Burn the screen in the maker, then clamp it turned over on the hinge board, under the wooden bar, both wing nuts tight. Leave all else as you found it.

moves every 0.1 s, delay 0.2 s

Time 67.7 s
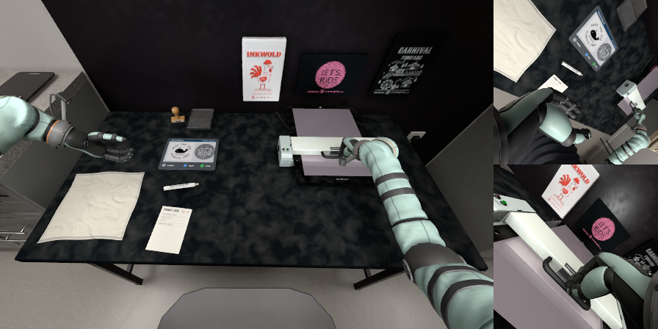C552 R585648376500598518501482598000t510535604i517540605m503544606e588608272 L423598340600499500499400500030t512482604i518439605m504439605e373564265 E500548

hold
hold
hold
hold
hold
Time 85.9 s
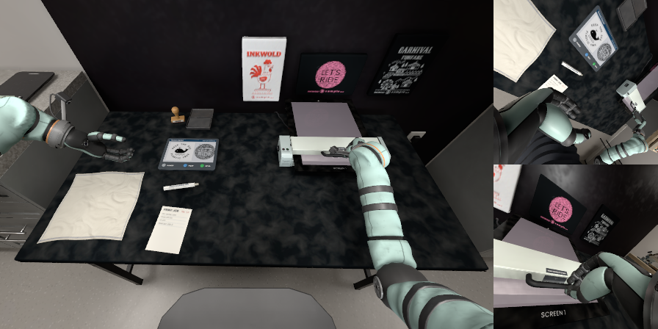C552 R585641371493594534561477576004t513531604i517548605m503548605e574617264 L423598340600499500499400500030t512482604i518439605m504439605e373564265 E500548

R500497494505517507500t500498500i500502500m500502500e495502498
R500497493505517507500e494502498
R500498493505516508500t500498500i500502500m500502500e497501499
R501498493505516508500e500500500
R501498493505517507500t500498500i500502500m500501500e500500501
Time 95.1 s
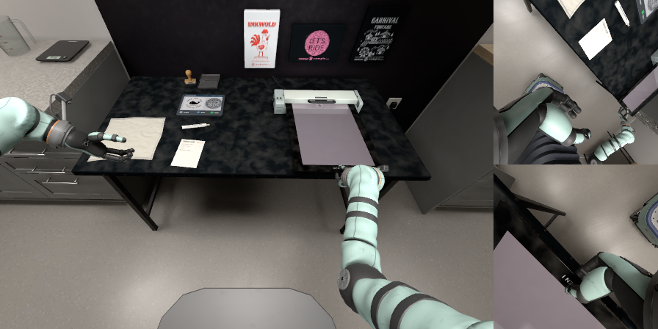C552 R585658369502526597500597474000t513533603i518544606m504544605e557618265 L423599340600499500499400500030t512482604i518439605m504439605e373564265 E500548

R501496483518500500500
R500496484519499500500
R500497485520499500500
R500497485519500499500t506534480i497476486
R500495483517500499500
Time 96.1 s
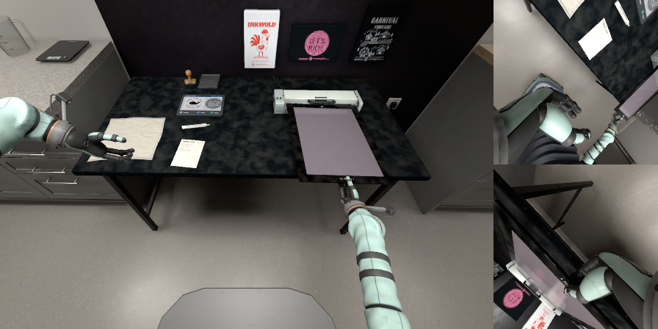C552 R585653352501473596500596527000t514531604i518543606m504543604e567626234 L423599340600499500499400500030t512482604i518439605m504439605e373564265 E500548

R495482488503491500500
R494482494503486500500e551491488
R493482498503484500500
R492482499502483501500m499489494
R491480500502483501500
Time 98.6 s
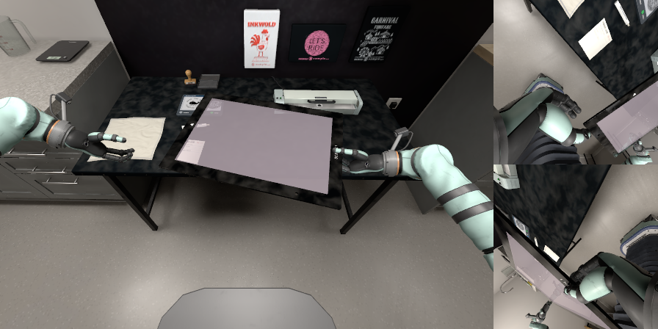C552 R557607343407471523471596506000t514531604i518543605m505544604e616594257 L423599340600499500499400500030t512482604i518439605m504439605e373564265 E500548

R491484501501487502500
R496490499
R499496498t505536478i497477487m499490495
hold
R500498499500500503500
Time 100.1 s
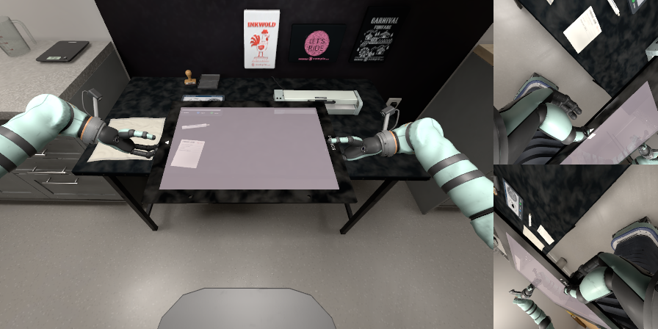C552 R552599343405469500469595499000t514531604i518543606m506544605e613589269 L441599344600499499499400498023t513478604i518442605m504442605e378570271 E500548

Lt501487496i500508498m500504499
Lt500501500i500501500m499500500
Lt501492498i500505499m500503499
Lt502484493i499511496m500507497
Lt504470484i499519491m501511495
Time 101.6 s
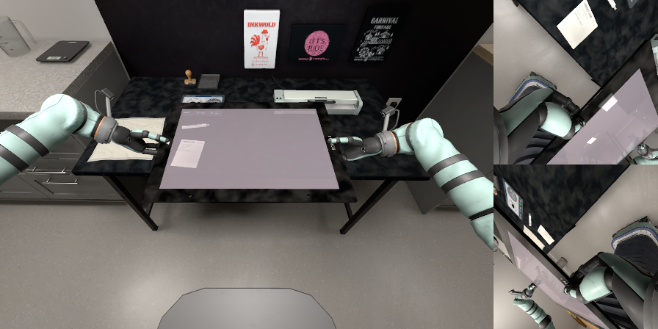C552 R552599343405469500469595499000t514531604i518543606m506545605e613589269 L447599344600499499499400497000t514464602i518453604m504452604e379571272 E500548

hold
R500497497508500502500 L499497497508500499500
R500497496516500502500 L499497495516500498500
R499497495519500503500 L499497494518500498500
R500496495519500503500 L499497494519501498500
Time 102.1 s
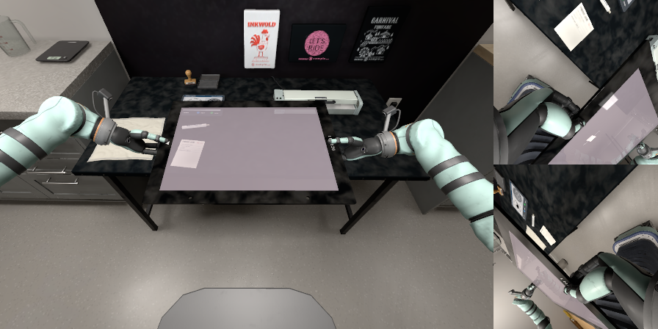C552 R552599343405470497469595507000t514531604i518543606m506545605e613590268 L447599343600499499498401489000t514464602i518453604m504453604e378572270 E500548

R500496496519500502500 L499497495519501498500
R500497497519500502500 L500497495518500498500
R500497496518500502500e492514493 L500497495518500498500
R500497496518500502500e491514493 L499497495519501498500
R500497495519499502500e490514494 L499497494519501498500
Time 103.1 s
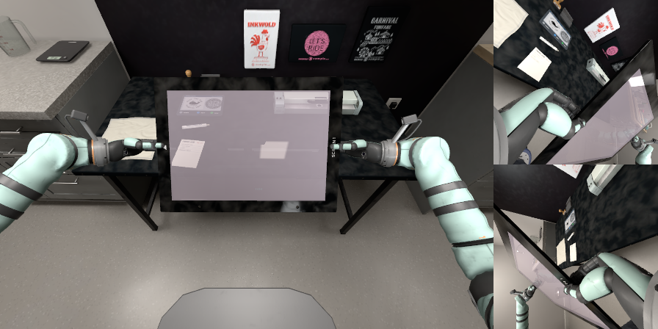C552 R552598339405479479470566569000t514531604i518543606m506545605e607603258 L447597339600496494492433426000t514465602i518453604m504453604e377587254 E500548

R500496495518499501500e488511498 L500497494518502498500
R500496495518499501500e487510499 L500497495518502499500
R500496495519499501500e487510500 L499497495518502499500
R500496495519499501500e487508500 L500497495519502499500
R500497495518499501500e487508501 L500497494519502499500
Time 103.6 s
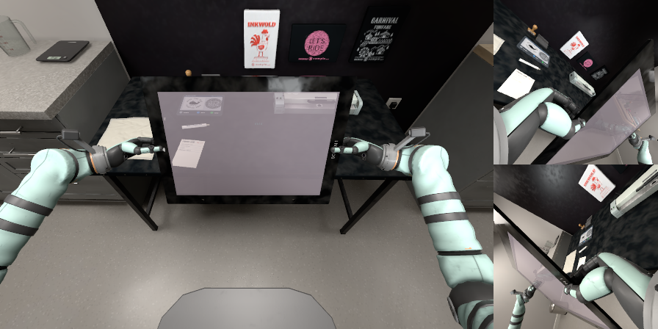C552 R551597337404487473470537588000t514531604i518543606m506545605e601609256 L447596336599497489489463408000t514465602i518453604m504453604e383598248 E500548

R500497495518499501500e487507502 L500497494518502499500
R500496495518499501500e488507502 L500497495518502499500
R500496495519499501500e488505503 L500497495519502500500
R500496495519499501500e488505504 L500497495519502500500
R500496495518499500500e489504504 L499497495518502500500
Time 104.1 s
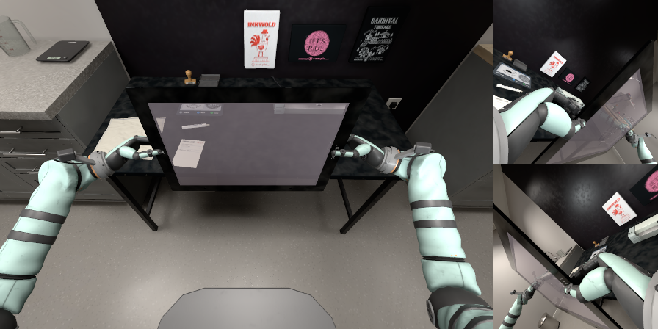C552 R551596335404497471471504596000t514531604i518543606m506544605e594614254 L447595333599501486486498401000t514465602i518454604m504453604e393608245 E500548

R500496494518499500500e490504504 L499498494518502500500
R500495494519499500500e490503505 L500497494519502500500
R500496495519499500500e491502506 L500497495518502500500
R500496495518499500500e491501506 L500497495518503501500
R500497494518499500500e492501505 L500497495519503501500
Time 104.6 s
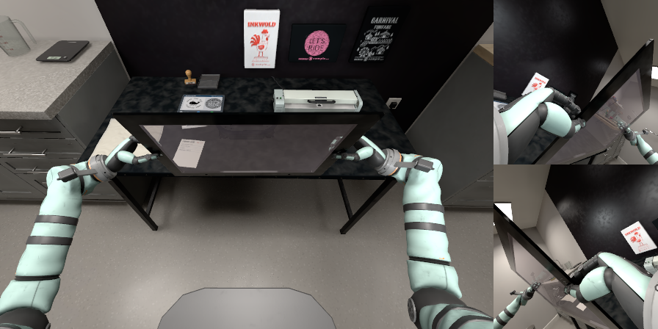C552 R551595333404507473472470591000t514531604i518543606m506544604e587617254 L446595331599507484483533407000t514465602i518454604m504453604e402615245 E500548

R500497494519499500500e493501506 L500497495519502501500
R500497494518499499500t506537476i497478488m498490496e493501506 L500497494518502501500
R500496494518499499500e494500506 L500497494518502501500
R500496494519499500500m499492497e494499506 L500497495518502501500
R500496494519500500500m502498500e495499506 L500497495518501502500
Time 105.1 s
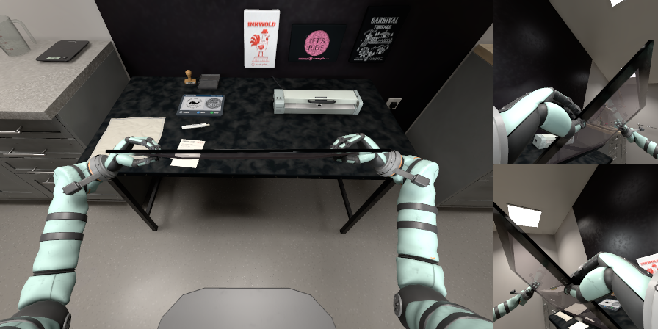C552 R551594330404516478473440575000t514531604i518543606m503544605e581619256 L446594328598515485479563425000t514466603i518454603m504453603e408617248 E500548

R500496494518500499500e496499506 L500497494519501502500
R500497494518499499500m502497499e497499507 L500498494519502502500
R500497494519499499500t505536476m501494497e497499507 L500498495518502502500
R500497494519500499500m500493496e497498506 L500497495518501502500
R500497494518500500500e498498506 L500497495519501502500t504470482i498517491
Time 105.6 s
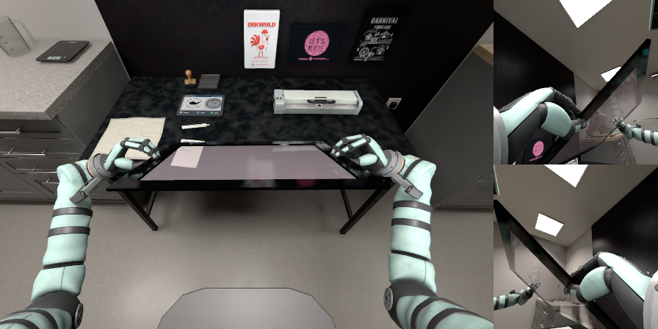C552 R551594328404522486474417549000t514532604i518543606m503545606e578619258 L446594326597523489475584452000t514466603i518454603m504454603e412618252 E500548

R500497494517500500500e499498506 L499497495517501502500
R500497496510499499500m501495498e501499505 L500498496510501501500
Re502498503 L500498498
hold
R500499498500500499500
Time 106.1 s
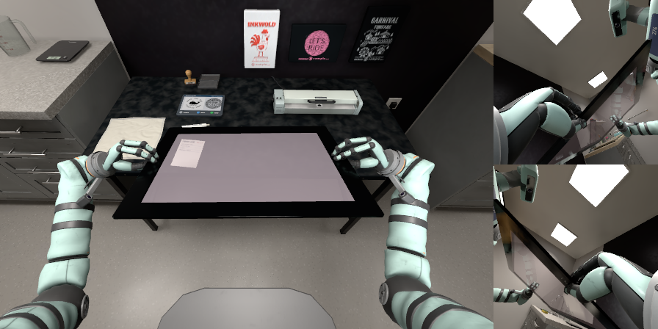C552 R551593326403525493474407525000t514532604i518543606m502544605e576619259 L446594324596527495473593477000t515466603i519454603m504454603e413617254 E500548

L500498498
hold
R501498499 B500500498
B500500494
B500500489
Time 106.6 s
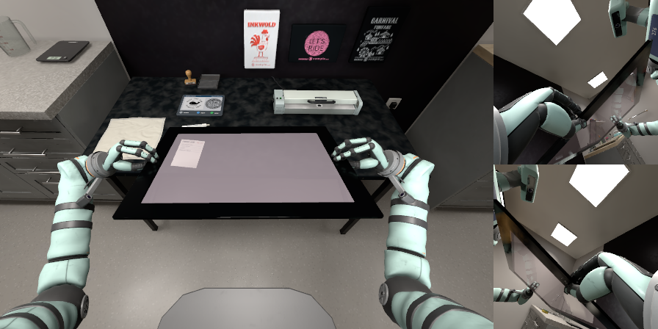C552 R551593326403525493474407525000t514532604i518543606m503545606e576619259 L446594324596527495473593477000t515466603i519454603m504454603e413617255 E500548

B500500485
Rm501493497 B500500480
B500500476
B500500472
B500500468
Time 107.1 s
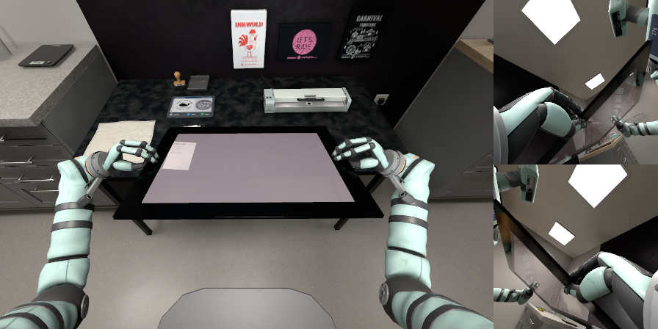C552 R551593326403525493474407525000t514532604i518543606m503544606e576619260 L446594324596527495473593477000t515466603i519454603m504454603e413617254 E500548

B500500464
Rt504536477 B500500460
B500500456
B500500452
B500500449
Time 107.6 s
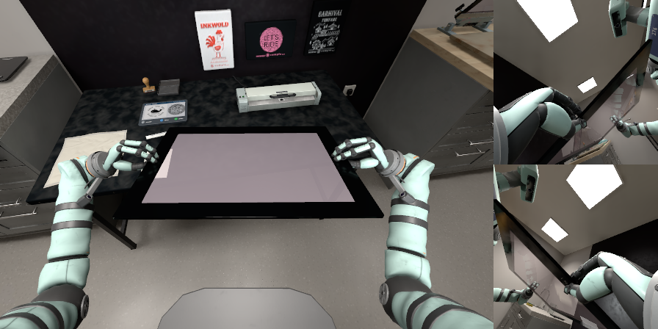C552 R551593326403525493474407525000t514532604i518543606m503544606e575619261 L446594324596527495473593477000t515466603i519454603m504454603e413617253 E500548

B500500445
B500500442
B500500439
B500500436
B500500433
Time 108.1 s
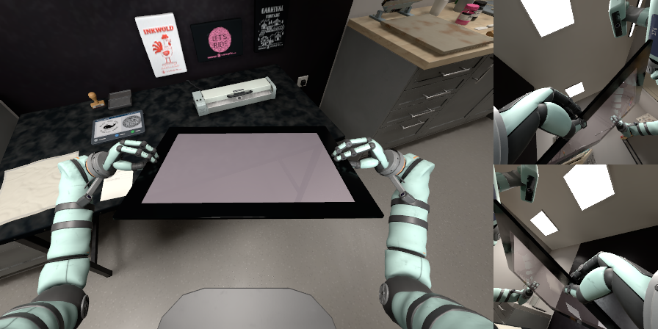C552 R551593326403525493474407525000t514532604i518543606m503544606e575619261 L446594324596527495473593477000t515466603i519454603m504454603e412617252 E500548

B500500430
R500498499499500499500 B500500428
B500500425
Lt503469481 B500500423
B500500422
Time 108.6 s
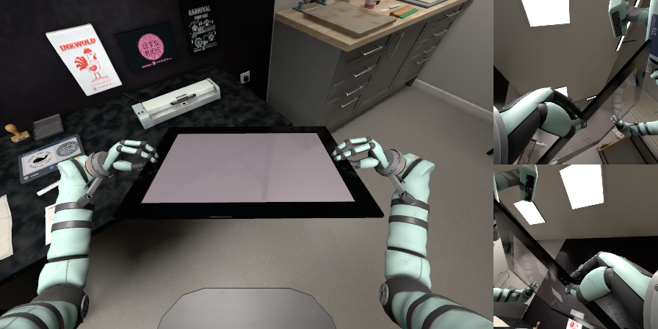C552 R551593326403525493474407527000t514532604i518543606m503544606e575619261 L446594324596527495473593477000t515466603i519454603m504454603e412617252 E500548

B500500420
B500500419
R500499498500499498500 B500500418
B500500417
B500500416
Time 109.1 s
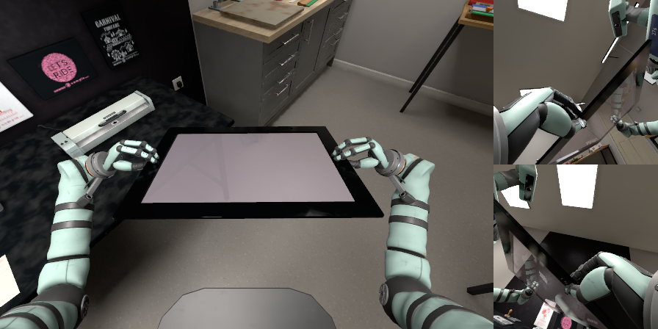C552 R551593326403525492474407527000t514532604i518543606m503545606e575619262 L446594324596527495473593477000t515466603i519454603m504454603e412617252 E500548

R501498499 B500500415
B500500415
B500500415
R500498499500500498500 B500500415
B500500416
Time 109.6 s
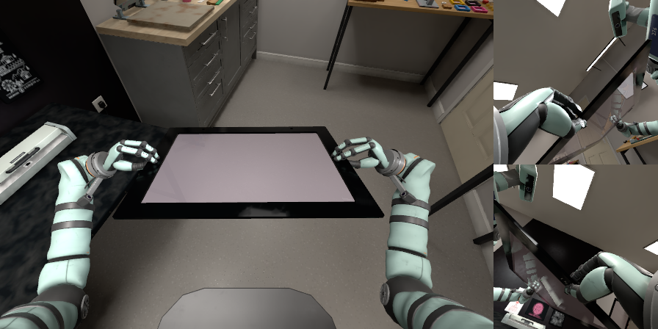C552 R551593326404525492473407527000t514532604i518543606m503545606e575619262 L446594324596527495473593477000t515466603i519454603m504454603e412617252 E500548

B500500416
B500500417
Rt503536477m501492496 B500500419
B500500420
B500500421
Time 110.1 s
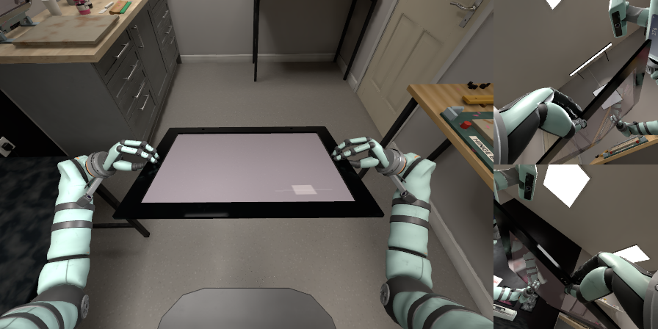C552 R551593326404526492473408527000t514532604i518543606m503545606e575619262 L446594324596527495473593477000t515466603i519454603m504454603e412617252 E500548

R500499498500500498500 B500500423
B500500425
B500500427
B500500430
B500500433
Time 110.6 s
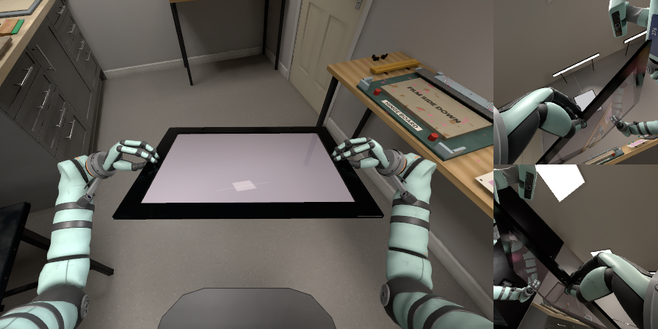C552 R551593326404526493472408527000t513532604i518543606m503545606e575619261 L446594324596527495473593477000t515466603i519454603m504454603e412617252 E500548

R500498499501499498500 B500500435
B500500438
B500500441
B500500444
B500500447
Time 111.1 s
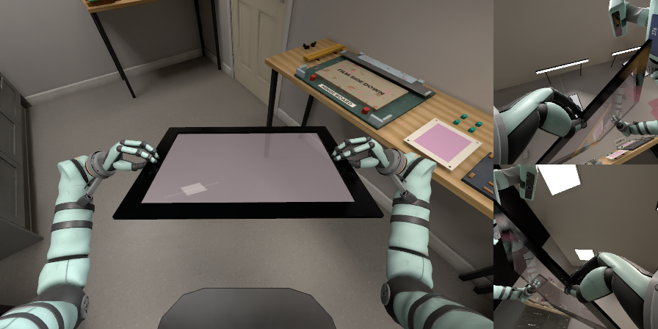C552 R551593326404527492472408527000t513532604i518544606m503545606e576619261 L446594324596527495473593477000t515466603i519454603m504454603e412617253 E500548

B500500451
B500500456
B500500459
B500500463
B500500467
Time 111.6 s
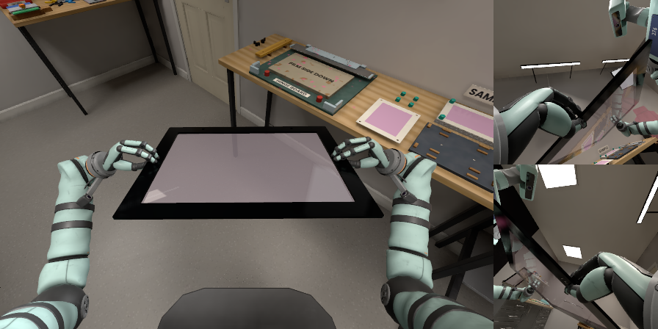C552 R551593326404527492472408527000t513532604i518544606m503545606e576619260 L446594324596527495473593477000t515466603i519454603m504454603e413617253 E500548

B500500471
B500500475
R500499499501500498500 Lt504468480i497516492 B500500480
B500500484
B500500488
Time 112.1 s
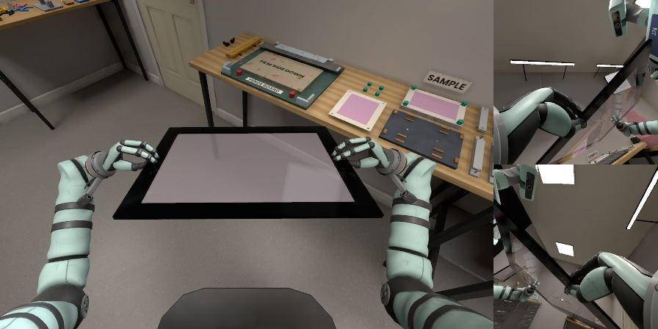C552 R551593326404527492472408526000t513532604i518544606m503545606e576619260 L446594324596527495473593477000t515466603i519454603m504454603e413617254 E500548

R500498498500499498500 B500500492
hold
hold
hold
R500498499499500498500 B501500499
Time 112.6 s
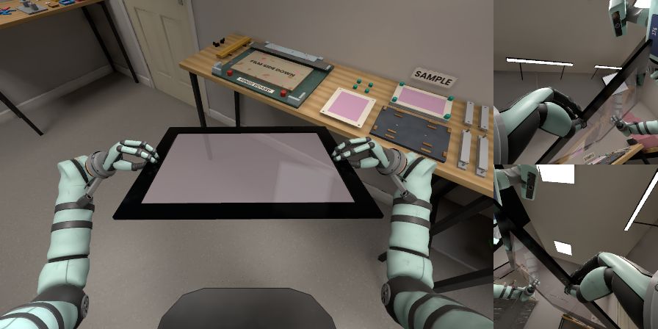C552 R551593326404528492471408526000t513532604i518544606m503545606e577619259 L446594324596527495473593477000t515466603i519454604m504454603e413617255 E500548

B504502498
Rm501491495 B509504496
B514506494
B519509492
B524511490
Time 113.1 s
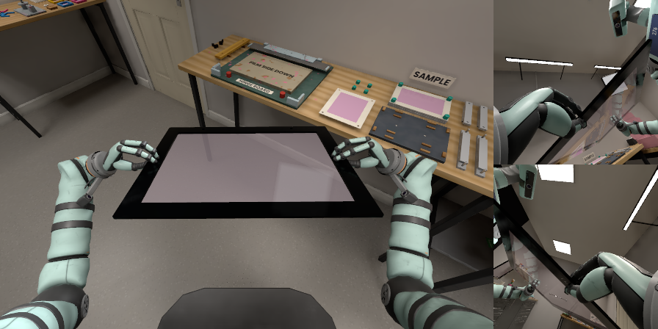C552 R551593327404528493471408527000t513532604i518544606m503545606e576619260 L446594325596527495473593477000t515466603i519454604m504454603e413618255 E500548

B529512487
B533514485
B537516484
B541518482
B546520480
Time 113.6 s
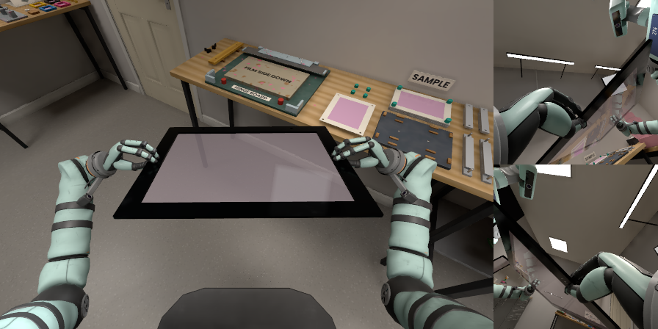C552 R551593326404528492471408527000t513532604i518544606m503545605e577619258 L446594325596527495473593477000t515466603i519454604m504454603e414617253 E500548

B549521479
B552522478
B555523476
B558524474
B560525474
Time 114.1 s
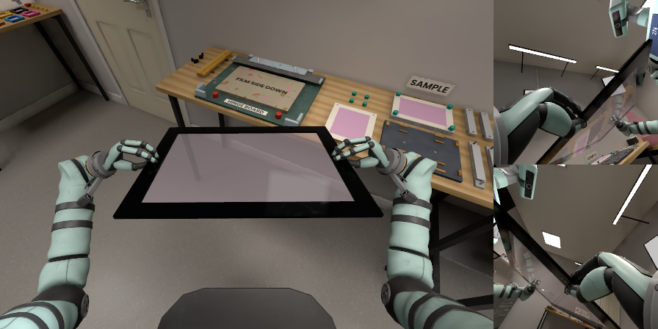C552 R551593326404528492471408527000t513532604i518544606m503545605e578619257 L446594325596527495473593477000t515466603i519454604m504454603e414617251 E500548

B563526473
B564527472
B565527471
B566528471
B567528471
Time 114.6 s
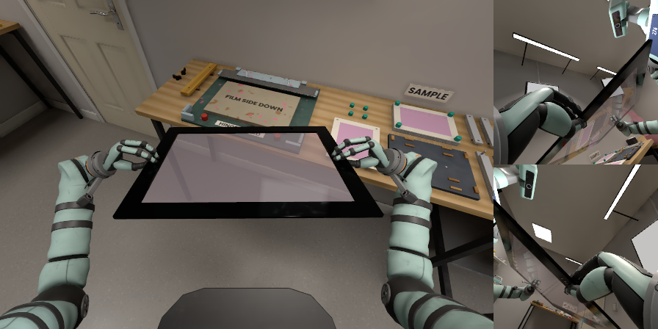C552 R551593326404528492471408527000t513532604i518544606m503545605e578619257 L446594325596527495473593477000t515466603i519454604m504454603e415617250 E500548

B567528471
B567528471
B566527472
B565527472
B563527472
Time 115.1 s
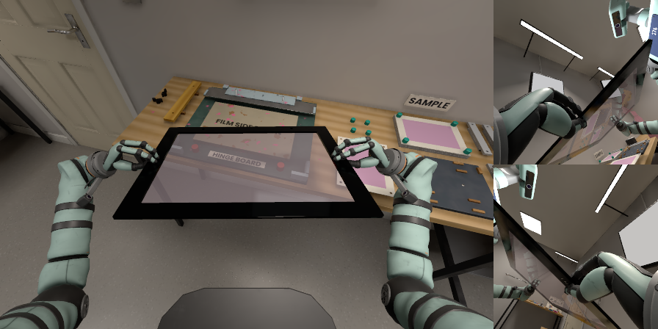C552 R551593326404528492471408527000t513532604i518544606m503545605e578619256 L446594324596527495473593477000t515466603i519454604m504454603e415617250 E500548

B561526473
R501498498501500498500 B559524474
B557524475
B554523477
B551522478
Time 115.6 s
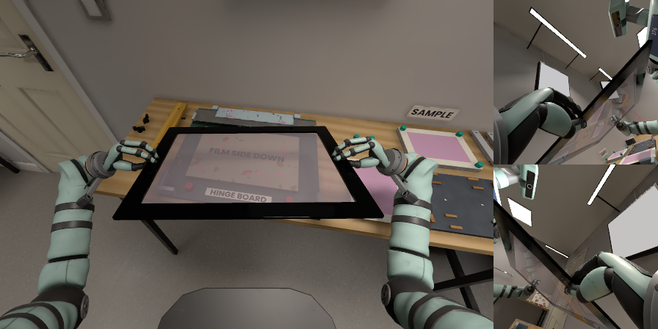C552 R551593326404528493471408527000t513532604i518544606m503545605e578619257 L446594324596527495473593477000t515466603i519454604m504454603e415617250 E500548

B548520479
B544518481
B540517483
B536516484
B531514486
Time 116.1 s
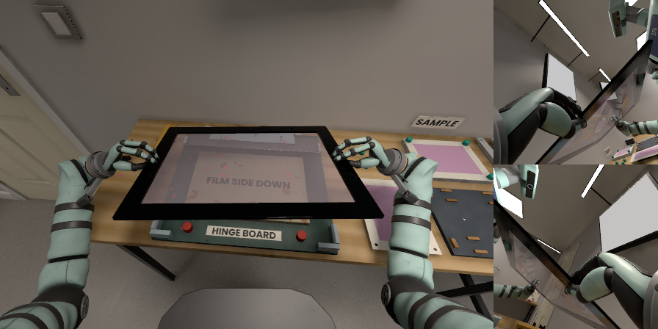C552 R551593326404528493471408527000t513532604i518544606m503545605e578619257 L446594324596527495473593477000t515466603i519454604m504454603e414617251 E500548

B526511488
B522509490
Lt504468479i497517492 B518508493
B512506495
B507503497
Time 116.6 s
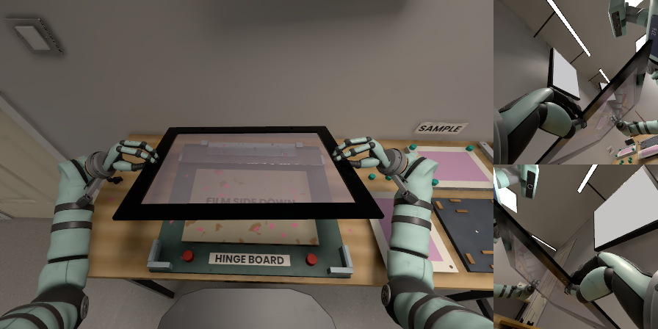C552 R551593326404528493471408527000t513532604i518544606m503545605e577619258 L446594324596527495473593477000t515466603i519454604m504454603e414618253 E500548

hold
hold
Li499516492
hold
hold
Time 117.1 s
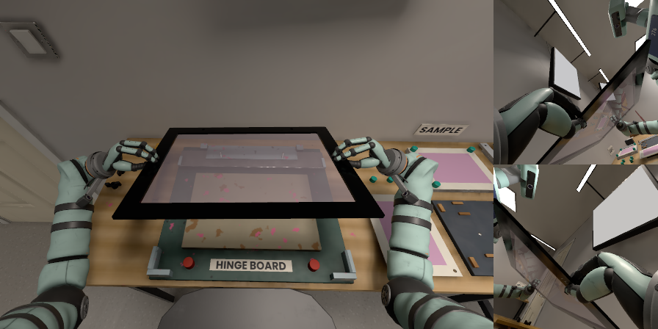C552 R551593326404528493471408527000t513532604i518544606m503545605e577619259 L446594324596527495473593477000t514466603i517454604m504454603e413618254 E500548

hold
Li498517491
hold
hold
Lt504468479i500515492
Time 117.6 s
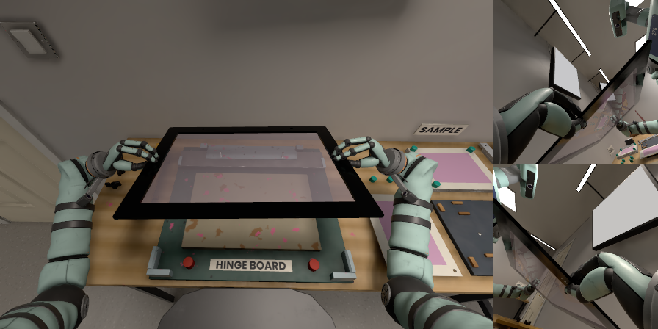C552 R551593326404528493471408527000t513532604i518544606m503545605e577619259 L446594324596527495473593477000t514466603i517454604m504454603e413617254 E500548

R501502498501500497500t502533480i497479489m501491496 L500502498501500502500t503471482i500513494m500507496
R502515492503499492500t500529484i498483491m501493497 L502515494503502507500t502475486i501509496m500505497
R503529486505497488500t500525487i498485493m501495498 L504527489504503511500t502479489i502506498m501504498
R504534484505497486500t499523489i498487494m500496498 L505532487505503513500t502482491i502505498
R504534483505498485500t499521491i499488495m500496499 L505533487506504514500t501483492m501503499
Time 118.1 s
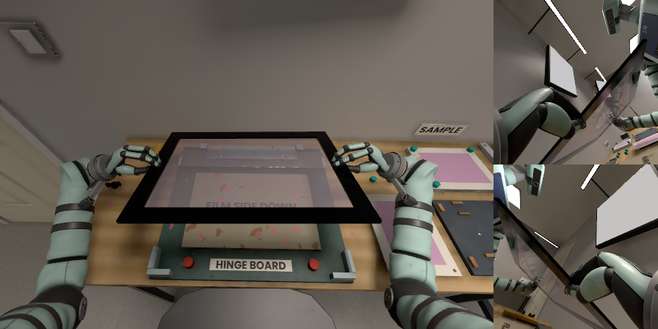C552 R552598324406534493465409524001t513531604i518544606m503545605e578619258 L447600323594533494466592480000t513466603i516453604m503453603e413617254 E500548

R503534484506498485500t499520492e503502489 L505532488506504514500t500484493i500505498m500502500
R502532487506497485500t501519493i502486495 L504530490507503514500t500485494i500504499m500501500
R501526493507497484500t500519493i500487495m500495498 L502526494508502514500t500485494i500503499m500501500
R500521497509498483500t500520493i499490496m500495498 L502521497509501514500t500485494
R498519499510499484500t500520493i498491497 L502519499510500514500i500502500e507503500
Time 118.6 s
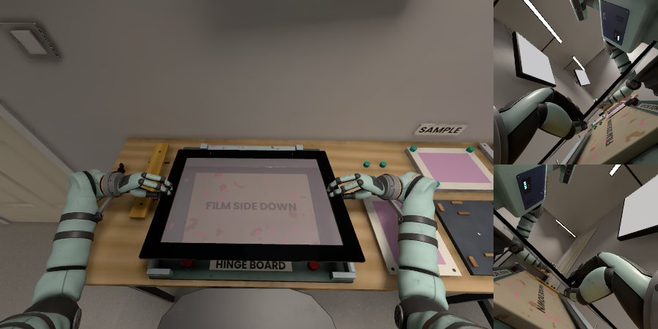C552 R554618317417555495445418513007t512527604i519546606m503548607e581621251 L449619317583556495444583493005t514469604i517453604m504451604e411618250 E500548

R498517500509499486500t501521493 L501516499509500513500t501483494e508504500
R499509500505499490500 L501508499505500509500t501483494m500502500
Rt501522493m500494498 L501501500
hold
hold
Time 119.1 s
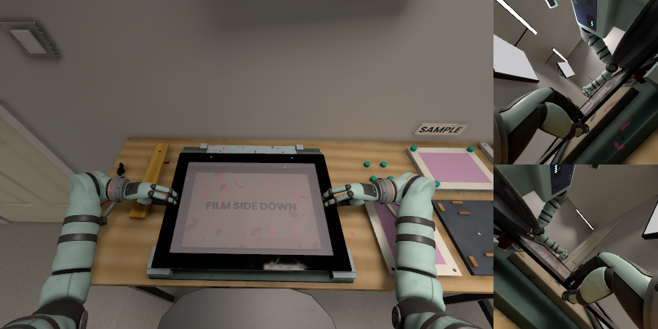C552 R554628317429570502430429501012t512523606i519547607m503549607e579621250 L449628317571570503430571503010t513474605i517452605m504450604e414620249 E500548

R499501500495500498500 L501501500495500502500
R499505501491500498500 L501504501491500502500
R499507501494500498500 L501505501494500501500
R499507500 L501506500
R499505500t502523493i498491497 L501505499
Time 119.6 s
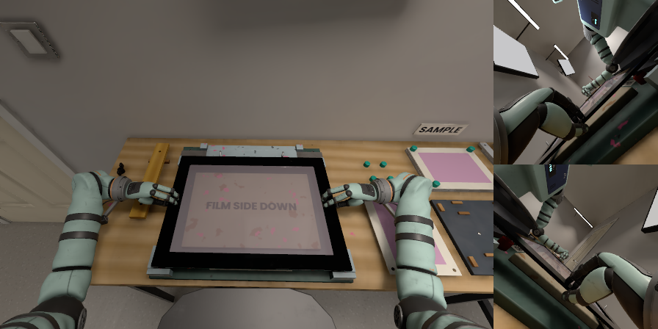C552 R554630317429570497430429507012t512523606i519546607m503549607e581621251 L449630318571570497430571498010t513474605i517452605m504450604e413619250 E500548

R499503500501500497500 L501503499
R499501502 L501501501501500502500
R498500503501500498500 L501499503
R499500502502500498500 L501500502501500501500
R499501500 L501501500502500501500
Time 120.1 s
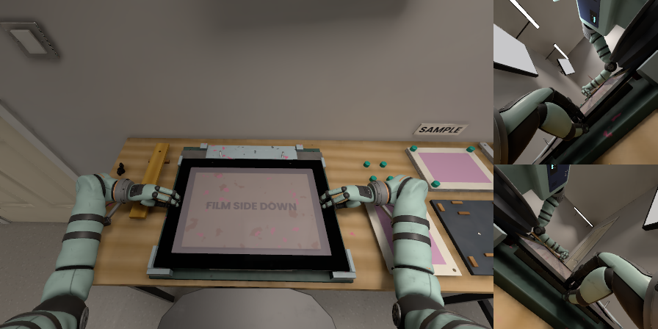C552 R554633318429570497429429506012t512522606i518546607m503549607e580621252 L449633318571571498429571499010t513474605i517452605m504450604e414619251 E500548

R499500500501501498500 L501500499
R499499500 L501499500i500502499m499502501
hold
R499499500500500497500t503523493
L501499500500500501500
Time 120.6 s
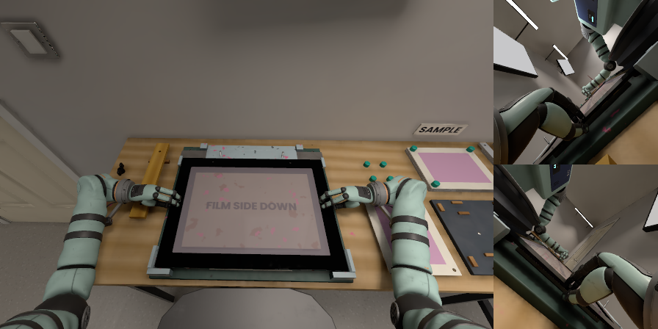C552 R554634318429570499430429505012t512523606i518546607m503549607e579621252 L449634319571570499430571500010t513474605i517452605m504450604e414619251 E500548

hold
R498499500500500500500t502518495i499493497m501495498 Lt501487496
Rt501506499i500498499m500498499 L501499500500500501500t500496499i500501500m500501500
Rt500499500i500501500m500501500 Lt500501500i500499500m500499500
Rt500499500i500501500m500502500 Lt500501500i500498500m500498500
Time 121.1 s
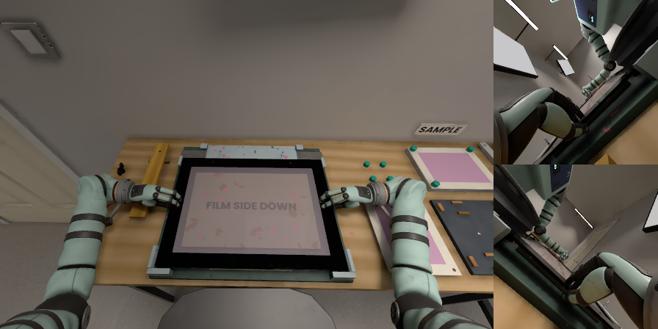C552 R554634318428570499430428504012t512522606i518546607m503549607e579621253 L449634319571570499430571500011t513474605i517452604m503449605e414619252 E500548

Rt500499499i500502500m500503500 Lt500501500
Rt500499499i500503500m500503500
Rt500497499i500505500m500505500
Rt500496500i500505500
R500499500t500498500i500506500m500505500 L499498499t500501499i500499500
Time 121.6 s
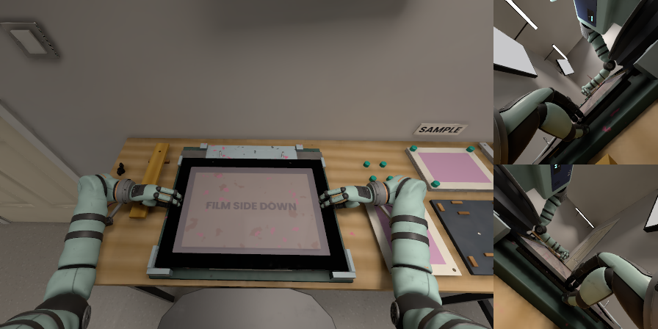C552 R554634318429571499429429504018t512519605i518549606m503552607e579621252 L449634319571571499429571500015t513476605i517450604m503447605e415619252 E500548

R508497499t501503500i500506499m500502499 L494497499
R515495499t501505500i500502499m500500499 L489495499t500501500i500499500
R519494499t501506500i500499499m500498499 L486494499
R520492499500500499500t500503500i500501500m501501500 L485492499500500501500t500502500i500496501m500497500
R517479500500500493500i500501500 L487480500500500507500t500501500
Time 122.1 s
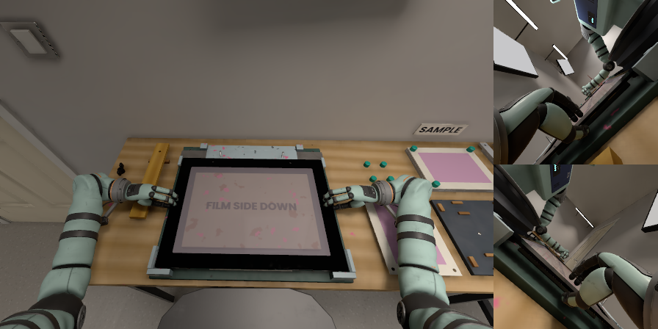C552 R558633318429571499429430505023t512520605i518556605m503556606e582620252 L446633319571571499429571500017t513477605i517449604m503447605e413618251 E500548

R511467501499501487500t500499500i500502500m500502500 L490469501500500514500i500496501m500497500e483491503
R506473503498505487500 L490473506500500516500t500503500i500495500m500495500
R504485507496511491500t500498500i500501500m500501500e497501502 L490483513500500516500t500502500i500497500m500498500
R503492511495514494500i500501500e489504502 L490492518500500516500t500506500i500493500m500494500
R502496513495515495500i500502500m500501500 L490496521501500516500t500502500i500498500m500499500
